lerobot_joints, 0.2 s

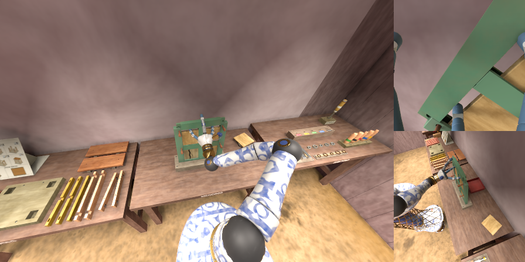R joints 56 74 60 133 -27 -83 122, 622 -1 418, 98 1 20, 20 -5 -98, 142, tips 0 -82 147, 71 40 146, -70 37 148. Torso joints 592. Base. Head -10 43. Camera 22 136 942, 72 -13 -68, -18 -98 0
{"j1.pos": 56.0, "j2.pos": 74.4, "j3.pos": 60.2, "j4.pos": 132.6, "j5.pos": -26.9, "j6.pos": -83.3, "j7.pos": 122.0, "grip.pos": 100, "thumb_x.pos": 0.0, "thumb_y.pos": -81.9, "thumb_z.pos": 146.9, "index_x.pos": 71.5, "index_y.pos": 40.4, "index_z.pos": 146.1, "middle_x.pos": -69.9, "middle_y.pos": 37.2, "middle_z.pos": 147.6, "t1.pos": 592.4, "forward.pos": 0.0, "left.pos": 0.0, "turn_left.pos": 0.0, "pan.pos": -10.2, "tilt.pos": 43.0}

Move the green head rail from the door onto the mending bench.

{"j1.pos": 55.6, "j2.pos": 72.9, "j3.pos": 59.7, "j4.pos": 132.6, "j5.pos": -26.9, "j6.pos": -83.1, "j7.pos": 120.0, "grip.pos": 90, "thumb_x.pos": 0.0, "thumb_y.pos": -81.2, "thumb_z.pos": 146.0, "index_x.pos": 66.7, "index_y.pos": 31.2, "index_z.pos": 149.4, "middle_x.pos": -66.6, "middle_y.pos": 33.9, "middle_z.pos": 148.9, "t1.pos": 592.6, "forward.pos": 0.0, "left.pos": 0.1, "turn_left.pos": 0.0, "pan.pos": -10.2, "tilt.pos": 43.0}
